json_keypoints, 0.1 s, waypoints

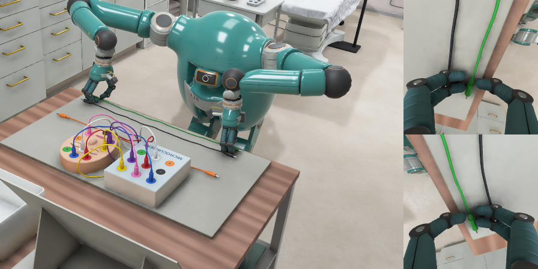R 394 -305 12, 6 -12 -99, 96 -25 9, 15, tips 0 -16 129, 12 16 131, -12 16 130. L 398 226 12, 8 12 -99, -98 -18 -10, 16, tips 0 17 128, 12 -17 130, -12 -16 130. Base. Camera 1682 721 912, -77 -36 -53, -47 88 9
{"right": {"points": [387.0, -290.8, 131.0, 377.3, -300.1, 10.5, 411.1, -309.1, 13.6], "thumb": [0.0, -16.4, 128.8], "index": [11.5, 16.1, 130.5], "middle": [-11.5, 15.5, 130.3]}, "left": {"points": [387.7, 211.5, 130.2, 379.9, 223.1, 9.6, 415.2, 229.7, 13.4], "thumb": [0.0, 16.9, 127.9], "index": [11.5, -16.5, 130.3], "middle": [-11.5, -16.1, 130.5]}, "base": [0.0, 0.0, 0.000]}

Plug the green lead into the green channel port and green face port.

{"right": {"points": [389.5, -291.7, 127.1, 382.2, -302.0, 7.0, 409.4, -309.3, 9.3], "thumb": [0.0, -13.0, 129.6], "index": [11.5, 12.8, 131.0], "middle": [-11.5, 11.8, 130.4]}, "left": {"points": [390.0, 211.7, 123.0, 384.0, 223.7, 2.9, 412.7, 229.4, 5.6], "thumb": [0.0, 14.0, 129.6], "index": [11.5, -12.0, 130.3], "middle": [-11.5, -12.2, 130.3]}, "base": [0.3, -0.2, 0.000]}
